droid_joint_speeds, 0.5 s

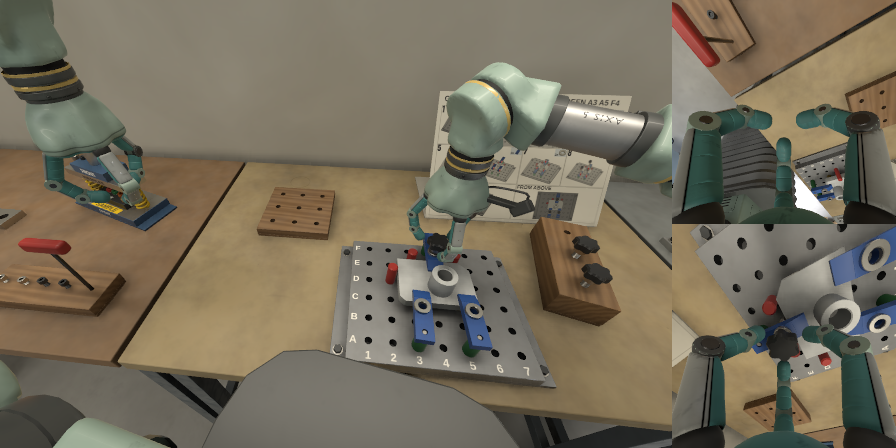R joints 102 23 -90 98 -116 114 85, 480 -69 110, 0 -1 -100, -68 73 0, 49, tips 0 -33 147, 28 16 146, -29 16 146. L joints 134 76 -102 113 -130 150 -11, 342 427 214, 0 0 -100, 98 19 0, 30, tips 0 23 133, 20 -12 132, -20 -12 132. Torso joints 249. Base. Head 15 43. Camera 105 24 470, 70 19 -68, 26 -97 0

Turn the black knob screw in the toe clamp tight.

[0.13, 0.00, -0.19, 0.00, 0.22, -0.22, -1.91, 0.65, 0.000, 0.000, 0.000, 0.000, 0.000, 0.000, 0.000, 0.000, 0.000, 0.00, 0.00, 0.00, 0.00, 0.00, 0.00, 0.00, 0.79, 0.000, 0.000, 0.000, 0.000, 0.000, 0.000, 0.000, 0.000, 0.000, 0.000, 0.000, 0.000, 0.000, 0.00, 0.00]
